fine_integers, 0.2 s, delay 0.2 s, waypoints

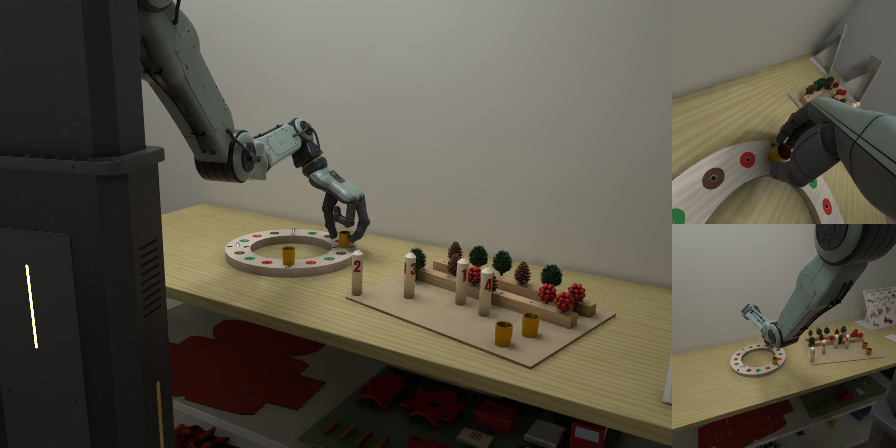R 694 -164 57, 0 1 -100, -12 -99 0, 34, tips 20 30 149, 31 83 150, 8 83 150, -13 50 76. Base. Camera -813 -559 506, 93 26 -26, 27 -96 1
69417,-16408,5727,-31311,1824,51,3384,1951,2962,14866,3070,8262,15037,802,8251,14985,-1337,5024,7559,0,0,0

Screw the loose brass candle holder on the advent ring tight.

69294,-16421,5722,-30979,-5361,33,3258,1950,3056,14866,3085,8161,15037,801,8227,14981,-1337,4824,7959,8,0,-9
